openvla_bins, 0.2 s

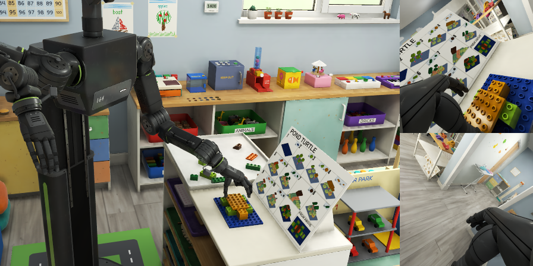R -363 64 1034, -6 91 40, 63 34 -70, 81, tips 13 -10 103, 18 89 104, 3 90 105, -11 90 102, -24 88 86. L 139 227 1618, 13 92 37, -98 6 19, 72, tips 13 3 104, 20 -82 106, 5 -82 106, -8 -34 55, -18 -33 50. Base. Camera 910, 5 -92 -40

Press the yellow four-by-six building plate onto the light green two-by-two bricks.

128 128 128 128 128 128 255 128 128 128 128 128 128 128 128 128 128 128 128 128 128 128 128 128 128 125 153 130 228 128 128 128 128 128 128 128 128 128 128 128 128 128 128 128 128 128 128
